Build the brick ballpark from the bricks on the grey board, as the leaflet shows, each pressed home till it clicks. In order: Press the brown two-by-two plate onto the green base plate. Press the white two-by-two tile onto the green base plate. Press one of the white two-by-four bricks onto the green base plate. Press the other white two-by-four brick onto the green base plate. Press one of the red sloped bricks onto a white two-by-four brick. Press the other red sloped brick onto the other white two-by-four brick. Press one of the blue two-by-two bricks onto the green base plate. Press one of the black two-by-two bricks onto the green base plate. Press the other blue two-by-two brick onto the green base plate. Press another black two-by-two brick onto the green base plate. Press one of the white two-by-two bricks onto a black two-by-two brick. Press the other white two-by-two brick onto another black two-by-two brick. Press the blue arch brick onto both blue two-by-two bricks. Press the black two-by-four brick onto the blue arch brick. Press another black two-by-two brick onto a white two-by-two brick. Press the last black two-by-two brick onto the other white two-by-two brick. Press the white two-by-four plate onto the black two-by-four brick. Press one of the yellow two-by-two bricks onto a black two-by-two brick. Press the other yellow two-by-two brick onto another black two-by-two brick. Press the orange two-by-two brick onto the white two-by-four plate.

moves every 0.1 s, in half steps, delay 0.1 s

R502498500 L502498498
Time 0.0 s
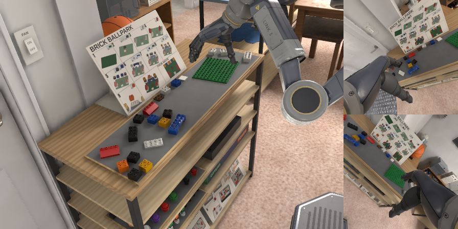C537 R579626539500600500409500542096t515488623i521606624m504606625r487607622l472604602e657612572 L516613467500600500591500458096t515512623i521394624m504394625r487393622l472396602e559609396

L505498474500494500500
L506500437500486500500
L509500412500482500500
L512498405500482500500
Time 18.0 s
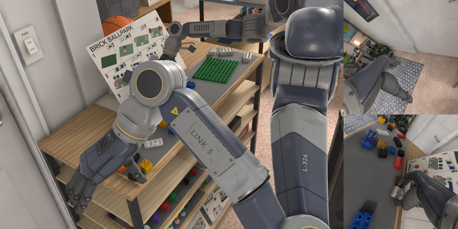C537 R472680535500600500428500431039t514520624i523574626m507574625r490540566l479539560e562622533 L455613349499600500595500530096t515512623i521394624m504394625r487393622l472396602e525604307

hold
R502500500
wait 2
Rt501505500i500495500m500496500
Rt501506500i500494500m500495500
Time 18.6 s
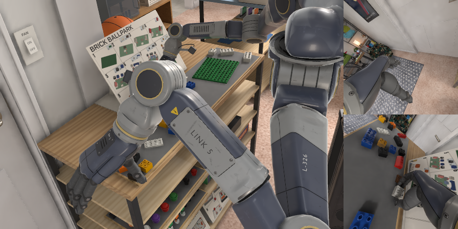C537 R472681535500600500428500431039t514520624i523574626m507574625r490540566l479539560e562622533 L455613349499600500595500530096t515512623i521394624m504394625r487393622l472396602e525604307

Ri500494500m500495500
Rt500504500i500494500m500495500
Rt500500499i500498500m499500500
Rt501509498i500495499m500497499r500500499l500500499
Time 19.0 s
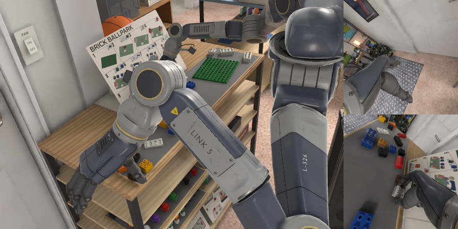C537 R472681535500600500428500431030t515524625i524568626m507569625r490540566l479539560e562622533 L455613349500600500595500530096t515512623i521394624m504394625r487393622l472396602e525604307

Rt502519495i499491497m500493497r500500497l501500497
Rt502525493i498488496m500489496
Rr500500497l501501497
Rt502524493i498487496m499489496r500500497l501500498
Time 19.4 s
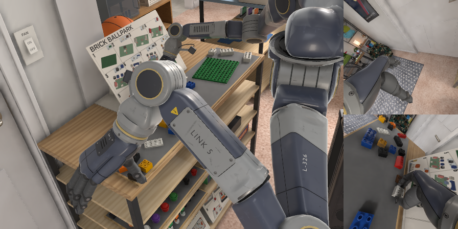C537 R472681535500600500428500431027t515526624i524567626m507568625r490540563l479539557e562622533 L455613349500600500595500530096t515512623i521394624m504394625r487393622l472396602e525604307

Rl500500498
Rr500500497l500500498
hold
Rr500501497l500501498
hold
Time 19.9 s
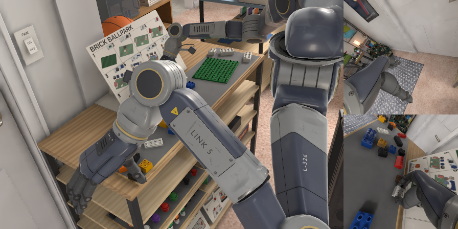C537 R472681535500600500428500431026t515526624i523567625m506568625r490540559l479540553e562622532 L455613349500600500595500530096t515512623i521394624m504394625r487393622l472396602e525604307

hold
R502482500r499501498l500501498
R507468503
R523472513
R540488522r500502499e529496510
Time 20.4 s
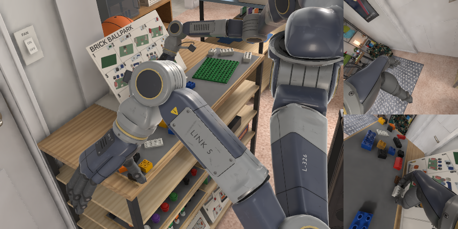C537 R473677535500600500428500431026t515526624i523567625m506568625r490542556l478541551e563621533 L455613349500600500595500530096t515512623i521394624m504394625r487393622l472396602e525604307

R544506523
R537518520
R521522510
R507520503
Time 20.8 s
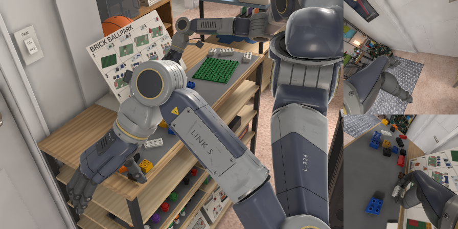C537 R481678540499600500428500431026t515526624i523567625m506568625r490543556l478542551e569622534 L455613349499600500595500530096t515512623i521394624m504394625r487393622l472396602e525604307

R502512500
hold
hold
Rt502518495i499490498m500492498
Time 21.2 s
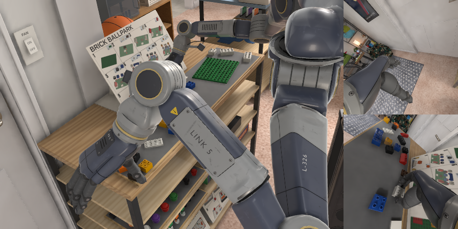C537 R482681540500600500428500431026t515526624i523567625m506567625r490543556l478542551e569623533 L455613349500600500595500530096t515512623i521394624m504394625r487393622l472396602e525604307

Rt501506499i500497499m500497499
Rt500499500i500501500m500501500
Rt500498500i500502500m500502500
Rt500497500i500503500m500503500
Rt500496500i500504500m500504500
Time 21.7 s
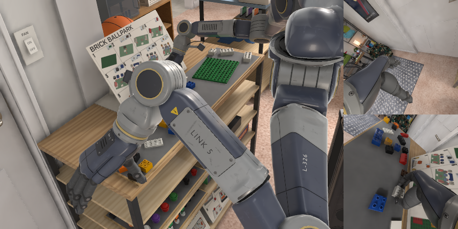C537 R482681540500600500428500431031t515524624i523569626m506569625r490543556l478542551e569623533 L455613349499600500595500530096t515512623i521394624m504394625r487393622l472396602e525604307

Rt500492500i500508500m500507500r500498504l500500503
Rt500494500l500499503
Rr500498507l501498506
Rr500499504l500499503
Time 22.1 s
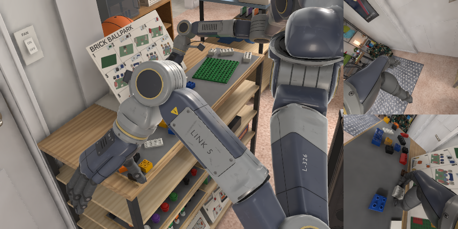C537 R482681540500600500428500431045t515517624i523577626m506576625r490541559l478541554e569623533 L455613349500600500595500530096t515512623i521394624m504394625r487393622l472396602e525604307

Rr500500504l500500503
Rr500500502l500500502
Rr500500502
Rr500500502
R502498500l501500501
Rr500499501
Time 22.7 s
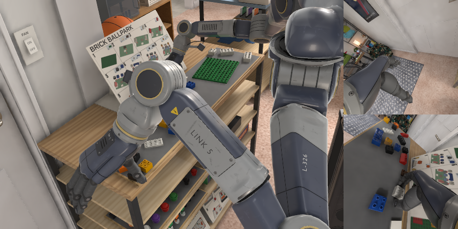C537 R482681540500600500428500431046t515516624i523577626m506577625r490541565l478540558e569623533 L455613349500600500595500530096t515512623i521394624m504394625r487393622l472396602e525604307

R502496500
R502486500l500499501
R502470500
R502452500
R502442500
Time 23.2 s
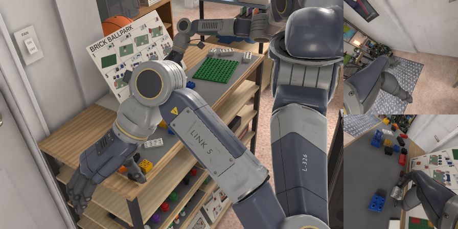C537 R481678540500600500428500431046t515516624i523577626m506577625r490540566l479539560e570622534 L455613349500600500595500530096t515512623i521394624m504394625r487393622l472396602e525604307

R502460500
R502486500
R502498500
hold
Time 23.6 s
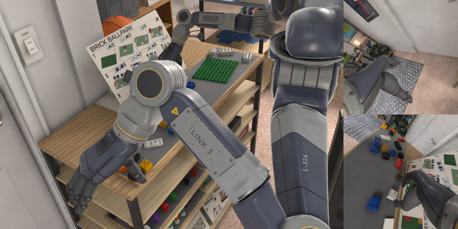C537 R482670540500600500428500431046t515516624i523577626m506577625r490540566l479539560e570620535 L455613349499600500595500530096t515512623i521394624m504394625r487393622l472396602e525604307

hold
Rt500497501i499504501m500496498
Rt500489501i497513501m499480487
Rt500479500i495522499m499472472
Rt500477498i494522497m500474459
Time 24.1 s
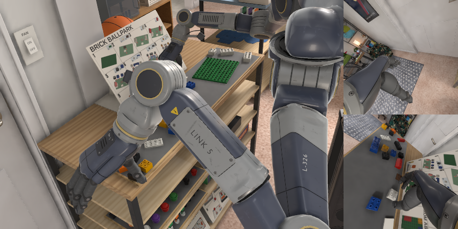C537 R482670540500600500428500431051t515509626i522587627m506563617r490540566l479539560e570620535 L455613349499600500595500530096t515512623i521394624m504394625r487393622l472396602e525604307

Rt501483497i495515497m501487465
Rm501495483
Rt500496499m500498493
Rm500500496
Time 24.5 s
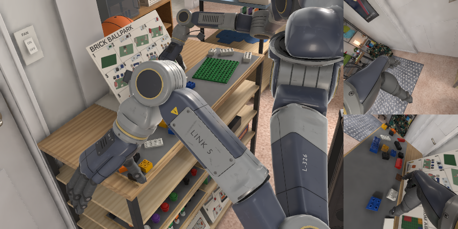C537 R482670540500600500428500431071t515489623i516606624m506543578r490540566l479539560e570620535 L455613349500600500595500530096t515512623i521394624m504394625r487393622l472396602e525604307

R502498498t500506502i500497501
R487498487500496500500t500516502i499489502e485490505
R469500470500490500500t500515501i499489502
R453506455500486500500t500510497i500487498
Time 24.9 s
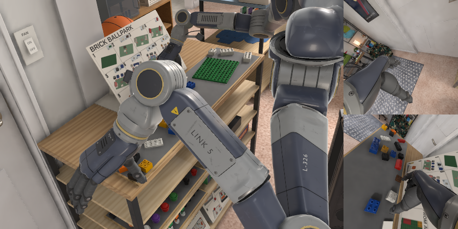C537 R479670538500600500429500429058t515498625i515598625m506543574r490540566l479539560e569619536 L455613349499600500595501530096t515512623i521394624m504394625r487393622l472396602e525604307

R443514445500486500500t500507493i500489493
R445520447500488500500t500511485i500489486
R457522456500490502500t501510485i501489485
R475522473500494502500t501507493i501495496
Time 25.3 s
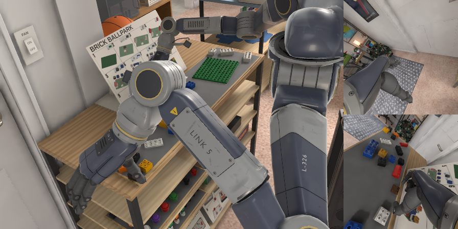C537 R467673527500600500437500422035t515512614i515582615m506543574r490540566l479539560e557619534 L455613349500600500595500530096t515512623i521394624m504394625r487393622l472396602e525604307

R491522488t500510497i501490498m500500498r500501498l500501498
R499516496t500502497i500498497m500500501r500501500l500501500
Rt500507498i501493496m500500499r500500499l500500499
Rt500497498i500503497m500500501r500500501l500500501
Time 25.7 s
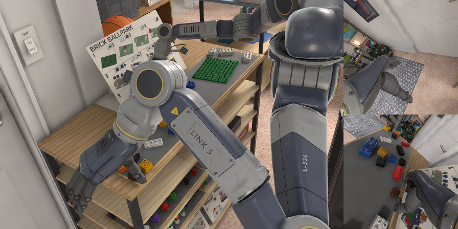C537 R465678525500600500438500421024t516520607i516573609m506543574r490541565l478540559e553620532 L455613349499600500595500530096t515512623i521394624m504394625r487393622l472396602e525604307

Ri500503499
hold
R502508502
R504520501500498500500
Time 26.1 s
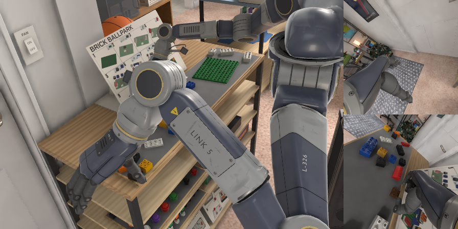C537 R465678525500600500438500421027t516518606i516576607m506543574r490540566l478539560e553620532 L455613349500600500595500530096t515512623i521394624m504394625r487393622l472396602e525604307

R504528501e491500496
R502532502
R502528500
R502524498
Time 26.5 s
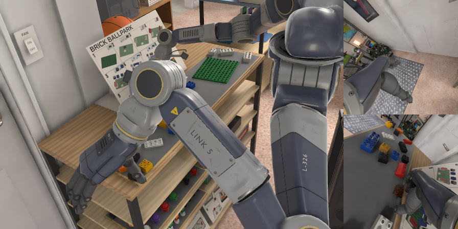C537 R465684525500600500439500421027t516518606i516576607m506543574r490540566l478539560e552620530 L455613349499600500595500531096t515512623i521394624m504394625r487393622l472396602e525604307

R502516500
R502510502
hold
hold
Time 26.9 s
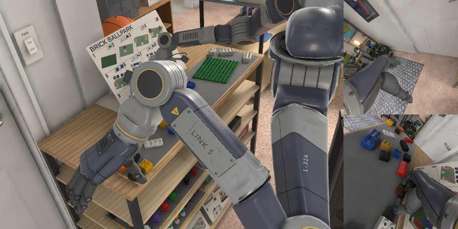C537 R465686525499600500439500421027t516518606i516576607m506543574r490540566l478539560e551621529 L455613348499600500595501530096t515512623i521394624m504394625r487393622l472396602e525604307

hold
R502504502t501504500i500496501
R502500502
Ri500496501
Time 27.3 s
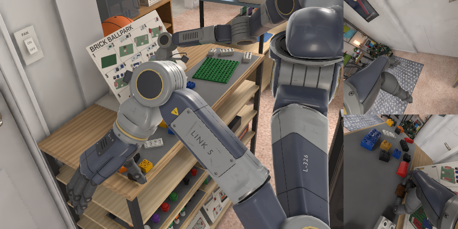C537 R465686525500600500439500421025t516519606i516575607m506543574r490540566l478539560e551621529 L455613349499600500595500530096t515512623i521394624m504394625r487393622l472396602e525604307

Rt500503500i500495500
Ri501495500
Ri501495500
Rt500496500i501495500
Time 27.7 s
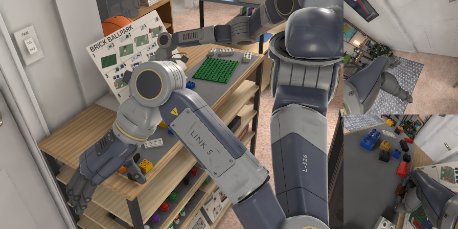C537 R465686525500600500439500421019t517523606i517570607m506543574r490540566l478539560e551622529 L455613349500600500595500530096t515512623i521394624m504394625r487393622l472396602e525604307

Ri500496500
Ri500496500
Ri500496501
Ri501496501
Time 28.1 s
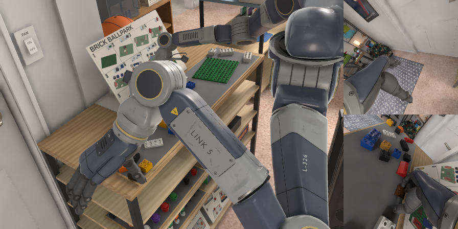C537 R465686525500600500439500421021t517519606i517566607m506543574r490540566l478539560e551622529 L455613349500600500595500530096t515512623i521394624m504394625r487393622l472396602e525604307

Ri501496500
Ri501495500
Ri500499500
R504498499t500503500i500498499m500500499r500500499l501500499
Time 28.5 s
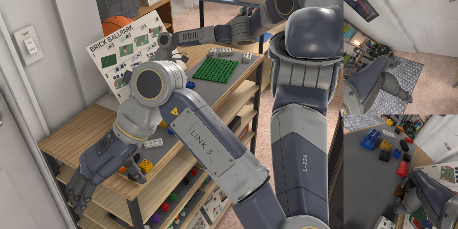C537 R465686525500600500439500421020t517519606i518563608m506543574r490540566l478539560e551622529 L455613349500600500595500530096t515512623i521394624m504394625r487393622l472396602e525604307

R504480501t500505499i500497498m500500497r500500497l501500497
R502462502500502500500t500504499
R502452502500504500500t500504499i501495498m500500497r500500497l500500497
R509452504500508500500t500503499m500500497r500500497l500500498
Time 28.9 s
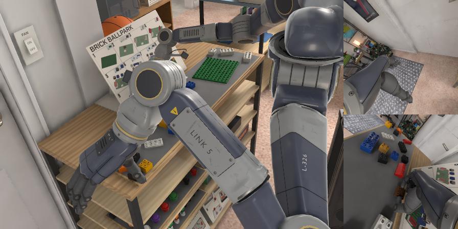C537 R465681525500600500438500422018t517521607i518564608m506543571r490540563l479540557e552621530 L455613349500600500595500530096t515512623i521394624m504394625r487393622l472396602e525604307

R527464519500520500500m500500497l500500498e543498517
R546476533500530500500m500500497r500500497l500501498e567506516
R559486542500534500500
R561490546498534500500t499502498m500500497r500501498l500501498
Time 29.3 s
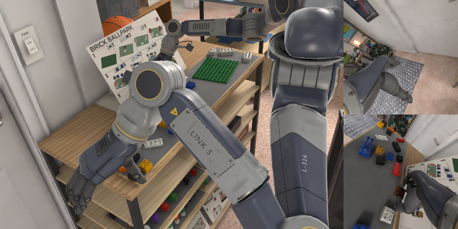C537 R472674530500600501426500433017t517522607i518564608m506544568r490540560l479540554e562621534 L455613349500600500595500530096t515512623i521394624m504394625r487393622l472396602e525604307

R561494546498536500500
R559496544500536500500
R559496544500534500500m500501499r499501499e563512488
R561498546500534498500
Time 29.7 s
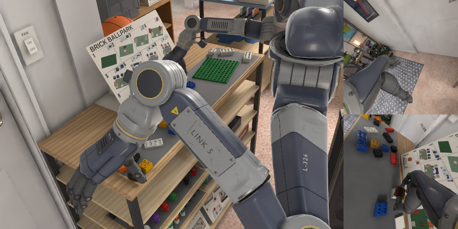C537 R485673541499600500410500456017t517522607i518564608m506544565r490541558l478541553e579625532 L455613349499600500595500530096t515512623i521394624m504394625r487393622l472396602e525604307

R561500546500534498500
R561500546500534500500
R561500546500534500500
R559502546500534500500e546508475
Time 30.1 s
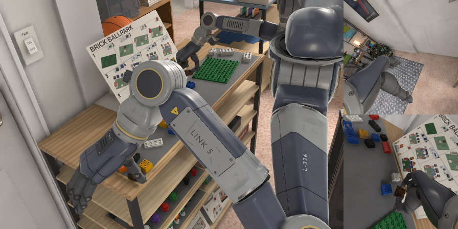C537 R498673551500600500402500480018t517522607i518564608m506544564r490542558l478541553e591628527 L455613349500600500595500530096t515512623i521394624m504394625r487393622l472396602e525604307

R559502546502534500500
R561504546502534498500
R561504546500534498500
R559506546500536500500
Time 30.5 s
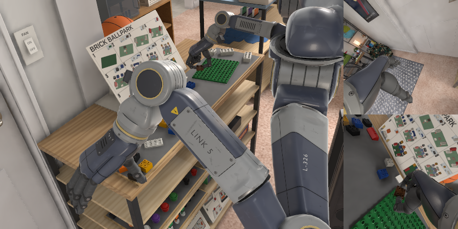C537 R511674561500600500400500506018t517522607i518564608m506544564r490542558l478541553e601631521 L455613349499600500595500530096t515512623i521394624m504394625r487393622l472396602e525604307

R559510546500536500500
R559512544500534500500e523508474
R552516540500534500500e512514471
R542520532502532500500e496526464
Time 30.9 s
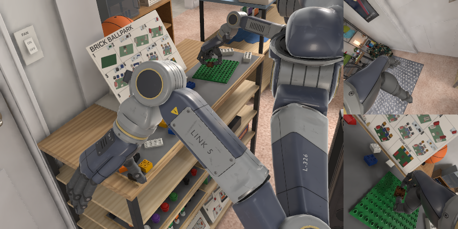C537 R524677571500600500406500533018t517522607i518564608m506544564r490542558l478541553e606633514 L455613349500600500595500530096t515512623i521394624m504394625r487393622l472396602e525604307

R527524519502522500500e487526468
R512522506500512500500e485520479
Re490510490
R502502500
